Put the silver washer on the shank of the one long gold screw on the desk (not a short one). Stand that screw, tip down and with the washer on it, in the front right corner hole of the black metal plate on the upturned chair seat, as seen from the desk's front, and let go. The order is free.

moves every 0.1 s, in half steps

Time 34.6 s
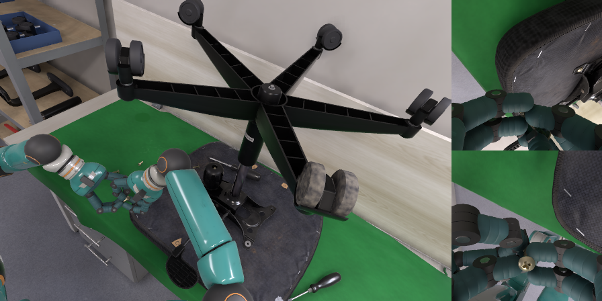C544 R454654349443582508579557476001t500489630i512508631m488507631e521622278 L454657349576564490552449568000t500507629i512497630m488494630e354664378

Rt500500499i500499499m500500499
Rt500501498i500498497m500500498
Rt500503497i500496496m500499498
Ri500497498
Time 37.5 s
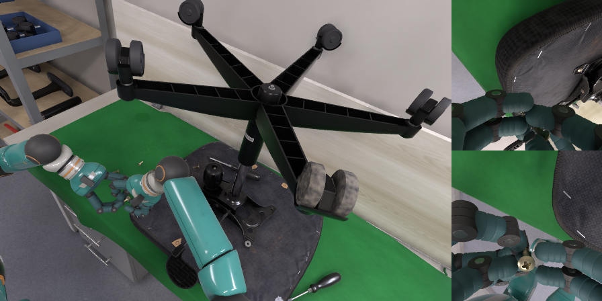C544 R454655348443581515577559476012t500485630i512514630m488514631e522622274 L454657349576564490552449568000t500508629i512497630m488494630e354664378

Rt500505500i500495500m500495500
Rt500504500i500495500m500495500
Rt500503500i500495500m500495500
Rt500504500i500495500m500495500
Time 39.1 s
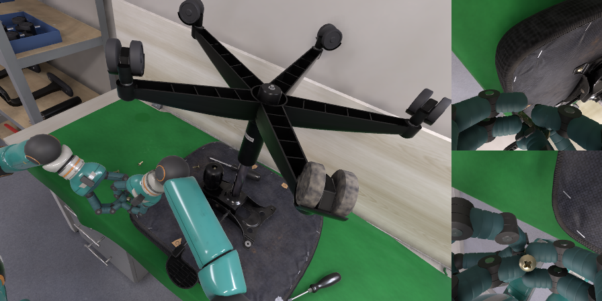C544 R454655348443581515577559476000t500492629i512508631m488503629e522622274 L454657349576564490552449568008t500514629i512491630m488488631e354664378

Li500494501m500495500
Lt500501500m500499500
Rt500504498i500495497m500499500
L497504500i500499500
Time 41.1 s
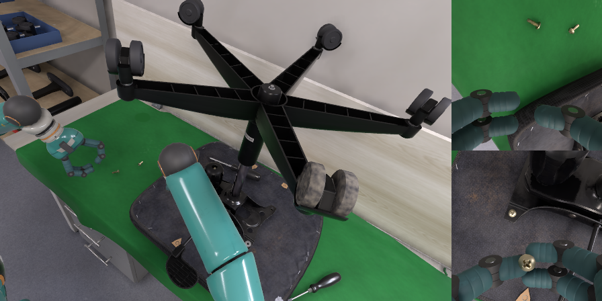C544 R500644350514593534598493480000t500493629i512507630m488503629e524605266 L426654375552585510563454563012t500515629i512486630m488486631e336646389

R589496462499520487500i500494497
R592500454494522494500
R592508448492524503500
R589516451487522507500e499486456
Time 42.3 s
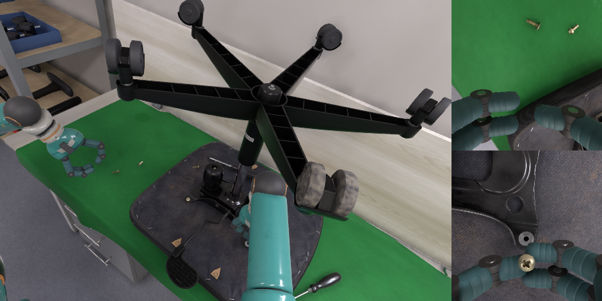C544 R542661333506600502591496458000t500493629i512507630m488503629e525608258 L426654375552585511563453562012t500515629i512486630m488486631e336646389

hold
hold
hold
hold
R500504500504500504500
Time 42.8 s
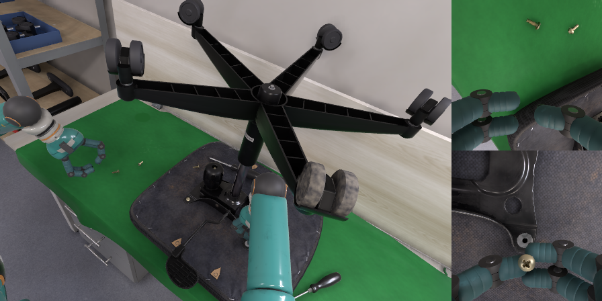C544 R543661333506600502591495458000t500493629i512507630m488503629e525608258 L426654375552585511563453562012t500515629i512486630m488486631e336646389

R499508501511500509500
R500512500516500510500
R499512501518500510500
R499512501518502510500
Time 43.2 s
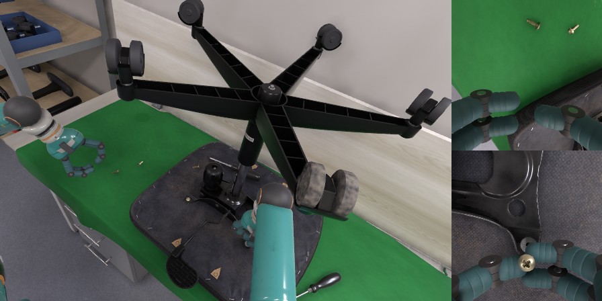C544 R542663333500599513591506458000t500493629i512507630m488503629e525609253 L426654375552585511563453562012t500515629i512486630m488486631e336646389

R499510501514500509500
R500506500508500506500
hold
hold
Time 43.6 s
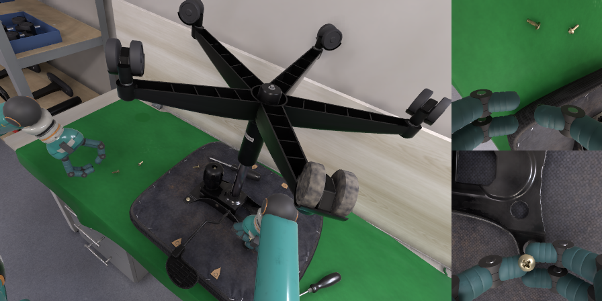C544 R542665333495598520590513459000t500493629i512507630m488503629e525609250 L426654375552585511563453562012t500515629i512486630m488486631e336646389

hold
Rt500503499i500494496
R501502499
R501504499
R500504500
R500504500
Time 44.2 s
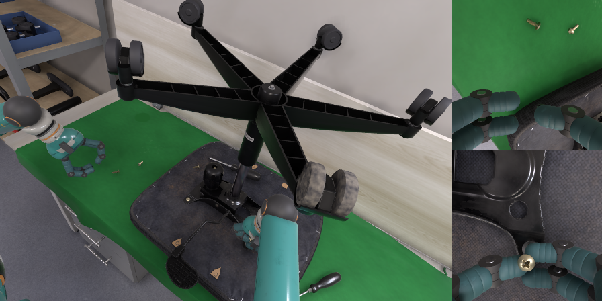C544 R542665333495598520590513459000t500493629i512507630m488503629e525609250 L426654375552585511563453562012t500515629i512486630m488486631e336646389

R500504500
R500504500
R500504500
R499504499
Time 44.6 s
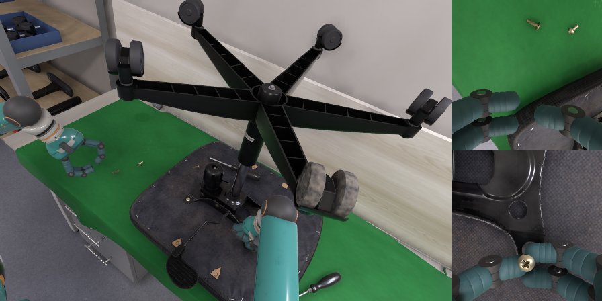C544 R542666333495598520590513459000t500493629i512507630m488503629e525609250 L426654375552585511563453562012t500515629i512486630m488486631e336646389

hold
hold
hold
R500500500
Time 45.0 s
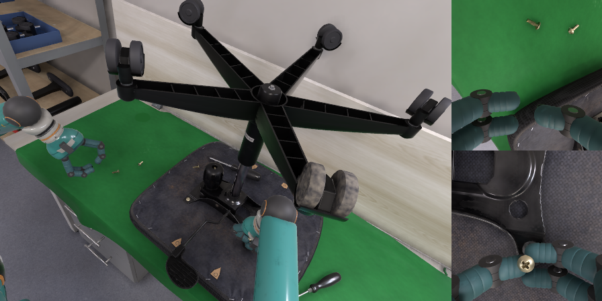C544 R542666333495598520590513459000t500493629i512507629m488503629e525609249 L426654375552585511563453562012t500515629i512486630m488486631e336646389

R500498500
R501498501
hold
R501500501
hold
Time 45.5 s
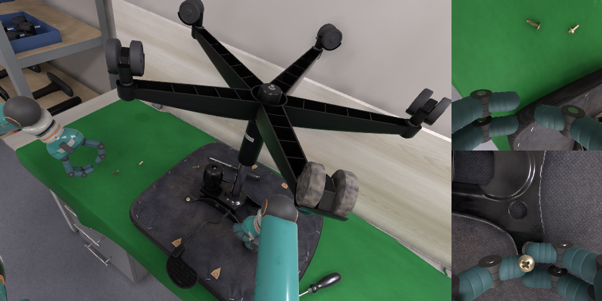C544 R542666333495598520590513459000t500493629i512507630m488503629e525609250 L426654375552585511563453562012t500515629i512486630m488486631e336646389

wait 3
R501502499
R501504499
R500504500
R500504500
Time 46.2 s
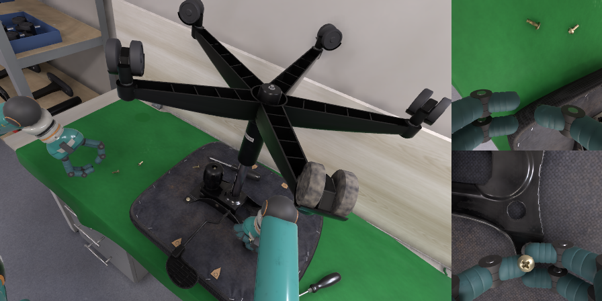C544 R542666333495598520590513459000t500493629i512507630m488503629e525610250 L426654375552585511563453562012t500515629i512486630m488486631e336646389

hold
hold
hold
R500502500
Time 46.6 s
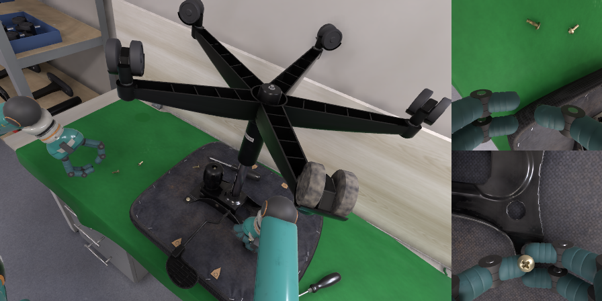C544 R542667333495598520590513459000t500493629i512507630m488503629e525610250 L426654375552585511563453562012t500515629i512486630m488486631e336646389

hold
R497504500
R497504500
R500504500
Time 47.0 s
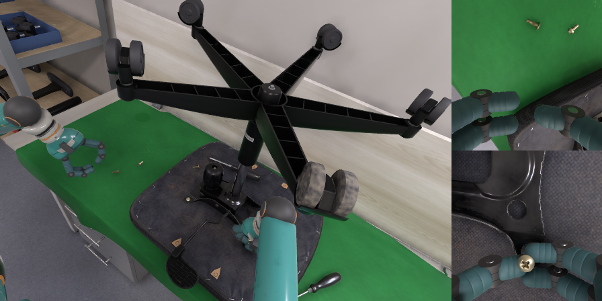C544 R542667333495598520590513459000t500493629i512507630m488503629e525610249 L426654375552585511563453562012t500515629i512486630m488486631e336646389

hold
R500502500
hold
hold
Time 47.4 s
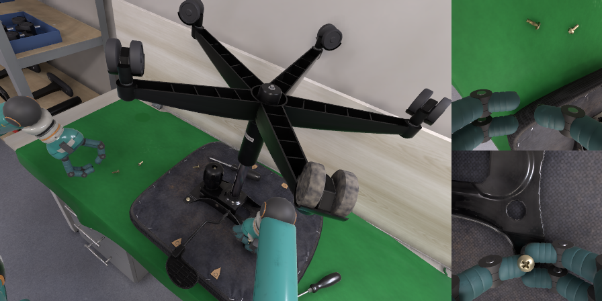C544 R542668333495598520590513459000t500493629i512507630m488503629e525610250 L426654375552585511563453562012t500515629i512486630m488486631e336646389

R500502500
hold
R500504500
Ri500496499
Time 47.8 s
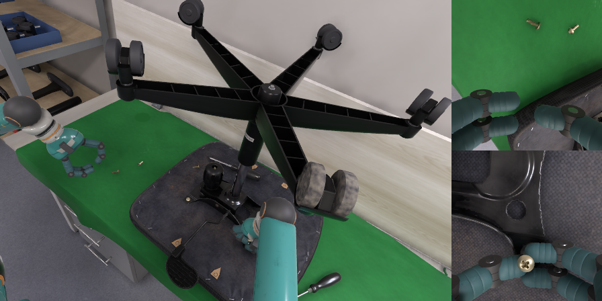C544 R542668333495598520590513459000t500493629i512507629m488503629e525610250 L426654375552585511563453562012t500515629i512486630m488486631e336646389

Rt500501500i500499500
Rt500499500i500501500m500501500
Rt500497500i500502500m500502500
Rt500496500i500503500m500504500
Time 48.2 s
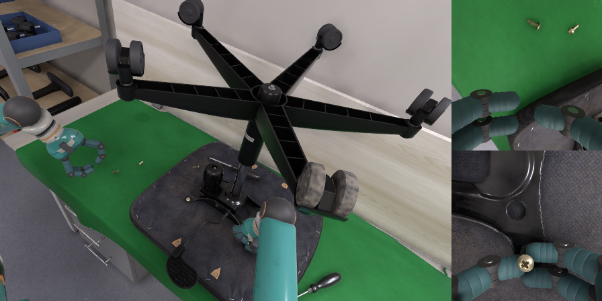C544 R542668333495598520590513459000t500491629i512508630m488504629e525610250 L426654375552585511563453562012t500515629i512486630m488486631e336646389

Rt500496500i500504500m500505500
Rt500488501i500512500m500514501
Rt500486500i500514500m500518501
Rm500515501
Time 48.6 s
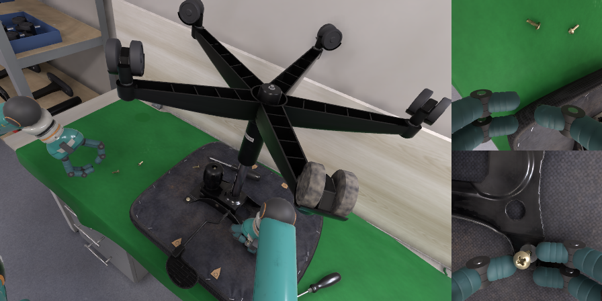C544 R542668333495598520590513459020t500480630i512518630m488516630e525610250 L426654375552585511563453562012t500515629i512486630m488486631e336646389

Rt500494500i500506501
Rt500498500
hold
Ri500501500
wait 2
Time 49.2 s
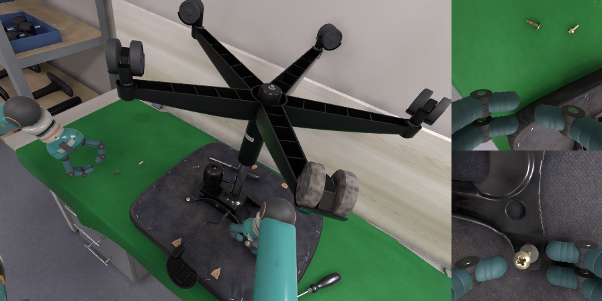C544 R542668333495598520590513459033t500474630i512524631m488524630e525610250 L426654375552585511563453562012t500515629i512486630m488486631e336646389

hold
R500496500
R500490500
R500482500
R499476499
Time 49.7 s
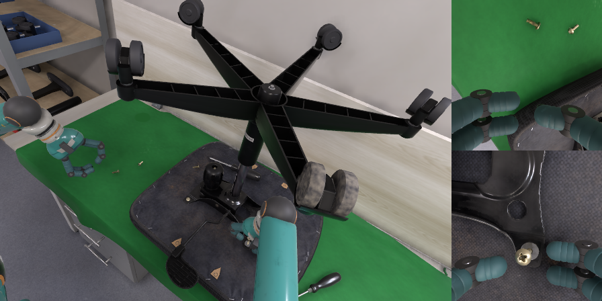C544 R542666333495598520590513459033t500474630i512524631m488524630e525610250 L426654375552585511563453562012t500515629i512486630m488486631e336646389

R500470494500500497500
R503464489499500493500
R506456477500500486500
R506450466500502480500
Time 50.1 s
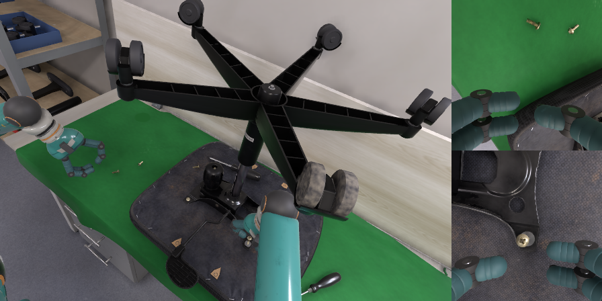C544 R543658331501598520591507459033t500474630i512524631m488524630e525606246 L426654375552585511563453562012t500515629i512486630m488486631e336646389

R506450455500502475500
R506454449500502472500
R507460448499502470500
R507466453499502473500
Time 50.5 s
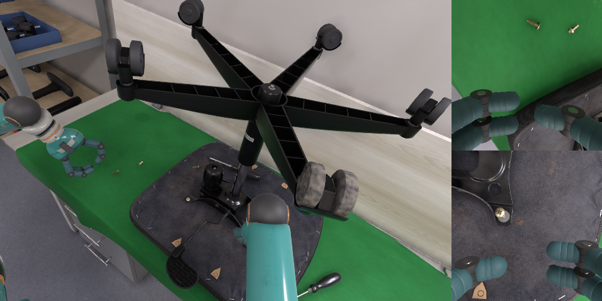C544 R544648320522596520590489457033t500474630i512524631m488524630e522597235 L426654375552585511563453562012t500515629i512486630m488486631e336646389

R506482472500502483500
hold
hold
hold
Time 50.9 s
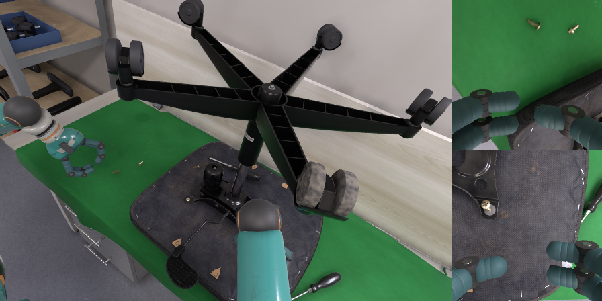C544 R545646316529594519588482456033t500474630i512524631m488524630e520595231 L426654375552585511563453562012t500515629i512486630m488486631e336646389

R500498500
hold
R500500500
hold
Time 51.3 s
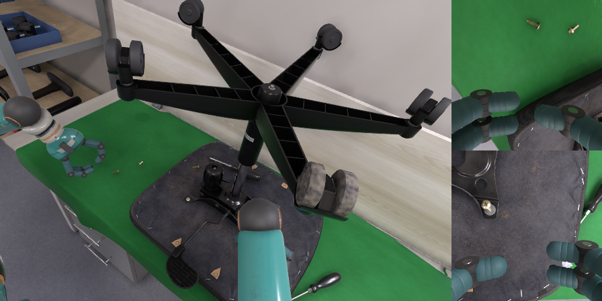C544 R545646316529594519588482456033t500474630i512524631m488524630e520595231 L426654375552585511563453562012t500515629i512486630m488486631e336646389

hold
hold
hold
hold
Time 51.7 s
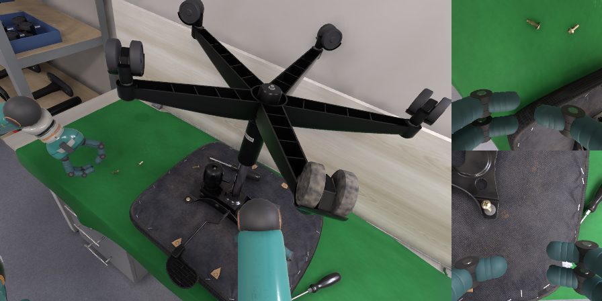C544 R545646316529594519588482456033t500474630i512524631m488524630e520595231 L426654375552585511563453562012t500515629i512486630m488486631e336646389

hold
hold
hold
hold
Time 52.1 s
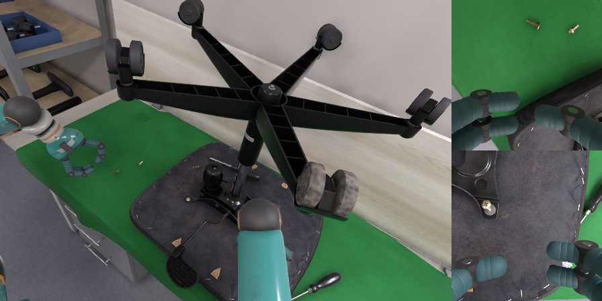C544 R545646316529594519588482456033t500474630i512524631m488524630e520595231 L426654375552585511563453562012t500515629i512486630m488486631e336646389

done
